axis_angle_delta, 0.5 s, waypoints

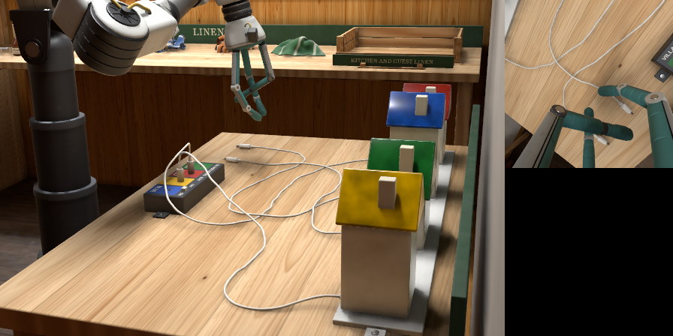R 473 30 124, 24 4 -97, -97 5 -24, 52, tips 0 53 154, 19 11 199, -19 11 199. Base. Camera 773 -1351 446, -22 93 -30, 97 22 -3

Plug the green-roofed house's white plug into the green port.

position: -5.8 1.9 -4.6; rotation: 0.09 0.98 -0.19 34.9; gripper: 5.2; thumb: 0.0 0.0 0.0; index: 0.0 0.0 0.0; middle: 0.0 0.0 0.0
base: 0.0 0.0 0.0
